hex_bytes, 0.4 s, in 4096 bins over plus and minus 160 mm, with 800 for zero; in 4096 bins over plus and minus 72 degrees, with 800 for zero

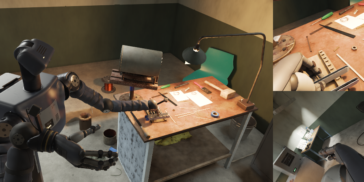R -55 492 497, 86 10 51, 50 10 -86, 96, tips 15 -12 123, 21 106 124, 4 106 125, -13 107 122, -28 104 102. L 246 1097 1421, 42 90 8, 20 0 -98, 3, tips 16 -39 124, 21 -57 125, 4 -56 125, -12 -53 123, -27 -54 109. Base. Camera 1135, 4 54 84, 100 -7 0

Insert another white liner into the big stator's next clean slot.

80080080080080080000080080080080080080080080080080080080080080080089B8026A5800800800FFF8008008008058127FA8008008007FD80C7F9800800800800800800
